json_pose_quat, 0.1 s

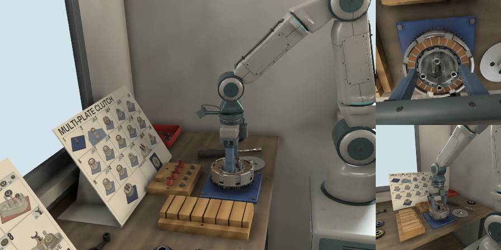R 397 67 908, -1 0 -100, 1 -100 0, 70. Base. Camera 230 1056 1402, 27 -90 -35, -96 -26 -6
{"arm": {"position": [0.397, 0.067, 0.908], "rotation": [0.002, 1.000, 0.003, -0.003], "gripper": 0.070}, "base": [0.000, 0.000, 0.000]}

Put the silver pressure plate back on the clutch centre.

{"arm": {"position": [0.396, 0.060, 0.935], "rotation": [0.002, 0.999, 0.043, -0.003]}}
